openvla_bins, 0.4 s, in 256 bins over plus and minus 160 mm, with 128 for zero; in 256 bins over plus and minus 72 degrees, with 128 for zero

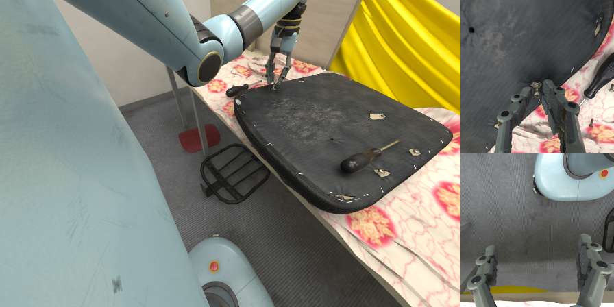R 253 379 159, 0 62 78, -55 -65 52, 104. L 158 -257 542, 1 62 79, -87 -38 30, 17. Camera 1104, 0 -62 -78

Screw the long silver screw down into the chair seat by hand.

128 128 128 128 128 128 255 128 128 128 128 72 56 42
